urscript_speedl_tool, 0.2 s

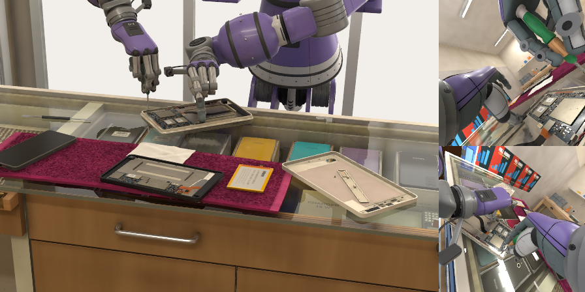R -144 473 1432, 8 99 -7, 52 -10 -85, 2, tips 15 38 125, 24 56 125, 6 54 125, -10 40 61. L -28 491 1353, 10 64 -76, 5 76 65, 44, tips 14 -7 124, 15 -90 124, 7 -44 74, -10 -40 66. Camera 538, 1 39 92, 100 -2 0

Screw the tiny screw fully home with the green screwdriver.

speedl(in_tool([0.002, -0.004, 0.001, -0.05, -0.13, 1.40]), a=5) # right
rq_move(255) # right
set_thumb([0.000, 0.000, 0.000]) # right
set_index([0.000, 0.000, 0.000]) # right
set_middle([0.000, 0.000, 0.000]) # right
set_ring([0.000, 0.005, -0.010]) # right
speedl(in_tool([0.000, 0.000, 0.000, 0.00, 0.00, 0.00]), a=5) # left
rq_move(120) # left
set_thumb([-0.004, 0.005, -0.002]) # left
set_index([0.000, 0.000, 0.000]) # left
set_middle([0.000, 0.000, 0.000]) # left
set_ring([0.000, 0.000, 0.000]) # left
